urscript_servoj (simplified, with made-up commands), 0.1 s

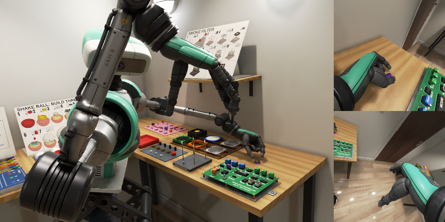R joints -23 80 97 117 99 -115 18, 299 -434 384, 0 -1 -100, 100 0 0, 96, tips 15 -12 123, 21 106 124, 4 106 125, -13 107 122, -28 104 102. L joints 75 49 -78 91 71 -29 63, 627 87 37, 1 -70 -72, -100 -6 4, 15, tips 15 -26 124, 15 -67 125, 7 -44 75, -10 -41 66, -21 -39 59. Torso joints 195. Base. Camera 216 -901 486, 4 98 -21, 99 -6 -9
right: servoj([-0.4055, 1.3931, 1.6958, 2.0411, 1.7242, -2.0017, 0.3151])
right: rq_move(0)
right: set_thumb([0.015, -0.012, 0.123])
right: set_index([0.021, 0.106, 0.124])
right: set_middle([0.004, 0.106, 0.125])
right: set_ring([-0.013, 0.107, 0.122])
right: set_little([-0.028, 0.104, 0.102])
left: servoj([1.3077, 0.8513, -1.3621, 1.5922, 1.2368, -0.5124, 1.0941])
left: rq_move(216)
left: set_thumb([0.015, -0.026, 0.124])
left: set_index([0.015, -0.067, 0.125])
left: set_middle([0.007, -0.044, 0.075])
left: set_ring([-0.010, -0.041, 0.066])
left: set_little([-0.021, -0.039, 0.059])
set_torso([0.195])
set_base([0.000, 0.000, 0.0000])

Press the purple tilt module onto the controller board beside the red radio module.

left: servoj([1.3031, 0.8527, -1.3626, 1.5936, 1.2249, -0.5097, 1.1043])
left: set_thumb([0.015, -0.025, 0.124])
left: set_index([0.015, -0.068, 0.125])
left: set_ring([-0.010, -0.040, 0.066])
left: set_little([-0.021, -0.039, 0.060])
